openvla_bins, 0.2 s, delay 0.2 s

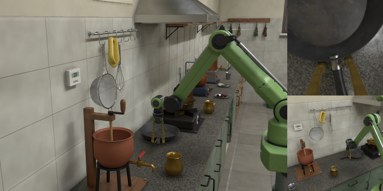R 92 287 2008, 0 97 24, 100 2 -9, 50. Camera 787, 0 -97 -24

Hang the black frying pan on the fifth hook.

128 128 129 128 128 128 10
